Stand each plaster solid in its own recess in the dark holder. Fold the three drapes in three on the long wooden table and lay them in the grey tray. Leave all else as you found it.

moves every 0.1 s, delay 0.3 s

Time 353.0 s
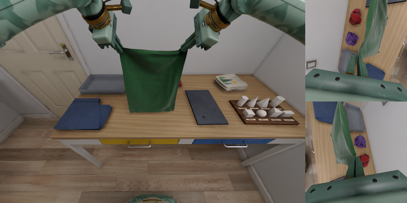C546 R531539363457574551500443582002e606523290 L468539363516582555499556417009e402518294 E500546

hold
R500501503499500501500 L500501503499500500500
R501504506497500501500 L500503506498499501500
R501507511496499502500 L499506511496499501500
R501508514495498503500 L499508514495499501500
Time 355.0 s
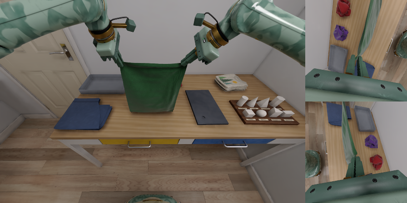C546 R533552355448578536501459591002e611530287 L467552355510591541500541409009e402519295 E500546

R500506481499499500500 L500505481
R500507482498500500500 L500507482499500500500
R500508483498500500500 L500508483498500500500
R500510484 L499510484
R500511485499499500500e507502493 L500511485498500500500
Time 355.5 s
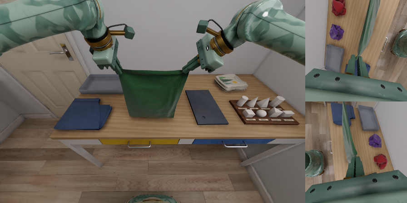C546 R533555345448578534500461592002e615532283 L467555345510591539500540408009e398519292 E500546

R500511485498500500500e508501492 L500512485
R500511485 L500512485
R500512485498500500500 L500512485499500500500
R500512485 L500512485498500500500
R500512485 L500512485
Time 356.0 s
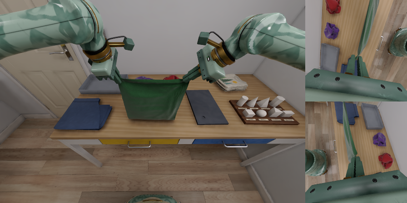C546 R533561338448579532501463593002e619533280 L467561338510592537500538407009e395521290 E500546

R500512485499500500500 L500512485499500500500
R500511484498500500500 L500511485499500500500
R501511485 L500511485498500500500
R500510488 L500509488
R500507491499499500500 L500507491
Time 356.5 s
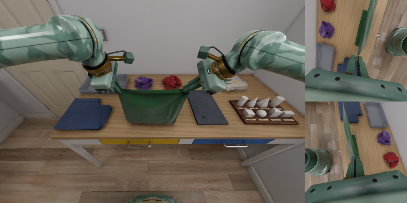C546 R533567330448580530501465594002e622535276 L467567330510593535500536407009e392523289 E500546

R500503495
hold
hold
hold
hold
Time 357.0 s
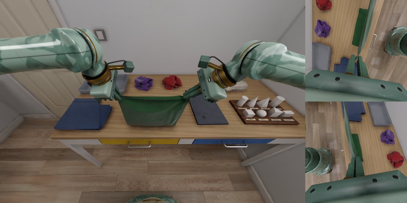C546 R533571326448580529500466594002e623537275 L467571326510593534500534406009e391524289 E500546

hold
hold
hold
hold
hold
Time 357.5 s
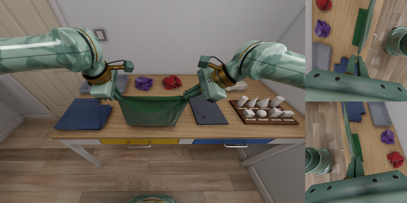C546 R533571326448580529500466594002e623537275 L467571326510593534500534406009e391524289 E500546

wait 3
R500503503499501500500 L500503503499501500500
R500507507 L500507507
R500512512498501500500 L500512512498500500500
R500515516 L499515515498500500500
R500516517498500500500 L499516517498500500500
R500516517498500500500 L500516517498500500500
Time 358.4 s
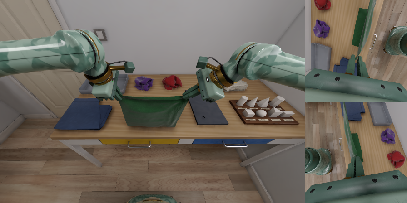C546 R533573329448581528501468595002e622538276 L467573329510594532499533405009e392526290 E500546

R500516517498500500500 L501516517498500500500
R500516517498500500500 L500516517
R500516517498501500500 L500516517498500499500
R500516517498501500500 L500516517
R500516517498500500500 L500516517498500500500
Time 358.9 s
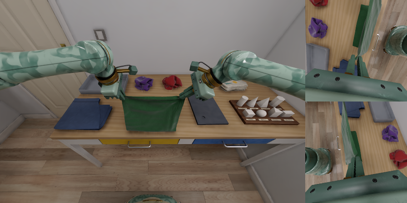C546 R533582338448582525500471596002e618542281 L467582339510595529499529404009e395533293 E500546

R500517517 L500516517498500500500
R500517517499500500500 L500516516498500500500
R500517516 L500517516
R500516516499501500500 L500517516499500500500
R500517516498501499500 L500517515
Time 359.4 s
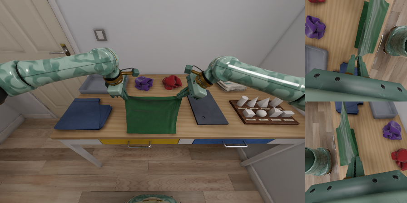C546 R533591348448582522500475597002e613547285 L467591348510596524499524403009e399539296 E500546

R501517516 L500517515499500500500
R500517515499500500500 L500518515
R500517515e489506507 L500517516
R500517516499500500500 L500517516499500500500
R500517516 L500517516
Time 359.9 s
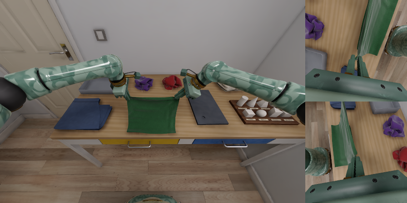C546 R533601356448583520501478597002e607552290 L467601356510597522499522402009e405545299 E500546

R500518516 L500517515
R501518515499500500500 L501517515500500500500
R500516514 L500517515499500500500
R500513512 L500514512
R500509509 L500510508
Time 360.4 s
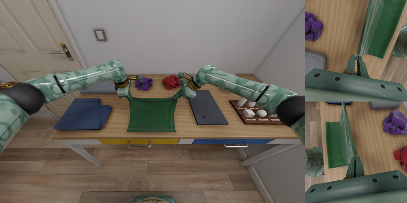C546 R533610365448583518500479598002e599556294 L467610365511597520499520402009e412551301 E500546

R500505504 L500504504
hold
hold
hold
hold
